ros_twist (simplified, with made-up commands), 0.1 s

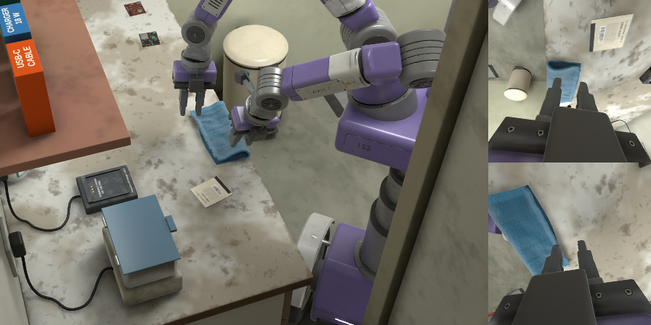R 185 -537 928, 15 -5 -99, 52 -85 12, 27. L 253 -381 952, -16 -34 -93, 65 -74 16, 27. Camera 1368 25 2164, -64 -23 -74, -37 93 4

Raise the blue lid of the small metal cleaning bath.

right_twist: {linear: {x: 0.137, y: 0.071, z: 0.011}, angular: {x: -0.03, y: -0.45, z: -0.50}}
right_gripper: {position: 0.027}
left_twist: {linear: {x: 0.016, y: 0.197, z: 0.077}, angular: {x: 0.16, y: -0.10, z: -0.14}}
left_gripper: {position: 0.027}
